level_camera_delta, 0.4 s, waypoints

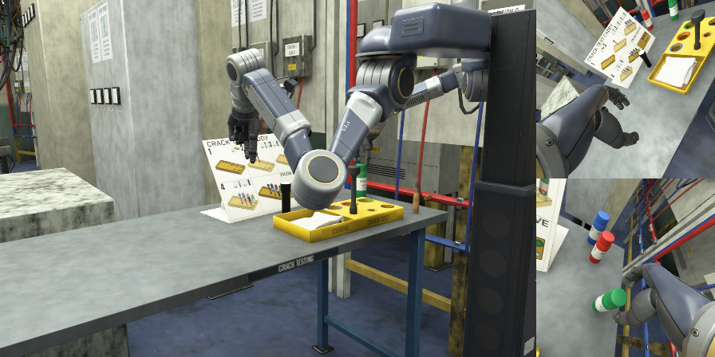R 363 267 1669, 0 100 0, -33 0 95, 56, tips 15 12 124, 23 82 125, 6 82 125, -10 40 66, -22 39 59. L -44 151 1059, 0 100 0, 10 0 -99, 56, tips 15 -12 125, 24 -82 125, 6 -82 125, -10 -40 66, -22 -39 59. Base. Camera 420, 0 20 98, 100 2 0

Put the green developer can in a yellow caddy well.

R500530501500500500501t500499500i500501500m500499500r500500500l500500499 L500500501500501500501t500499500i500500500m500501500r500500500l500500500 B500500500
